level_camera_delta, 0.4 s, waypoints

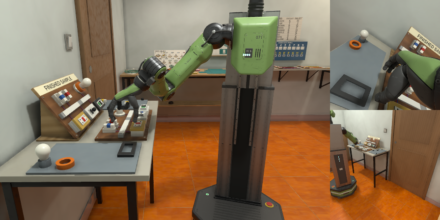R -158 285 856, -7 100 -1, -100 -7 6, 67, tips 15 6 124, 24 87 126, 7 88 125, -10 40 66. Base. Camera 1200, 0 28 96, 100 1 0

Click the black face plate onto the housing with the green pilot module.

R500499502500500500499t500500500i500500500m500500500r500500500 B527501539
